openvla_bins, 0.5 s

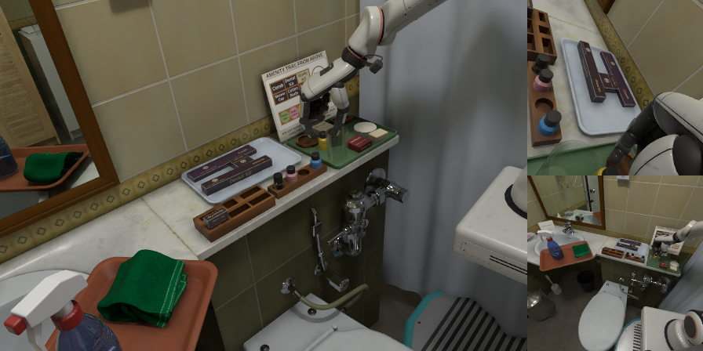R 158 -115 1093, 11 83 55, -99 4 15, 19, tips 21 38 176, 22 95 178, 9 62 105, -14 58 93, -30 55 85. Base. Camera 577, -12 -83 -55

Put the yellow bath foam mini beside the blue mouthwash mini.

128 128 128 128 128 128 22 128 132 128 128 123 128 128 128 128 128 128 128 128 128 128 128 128 128
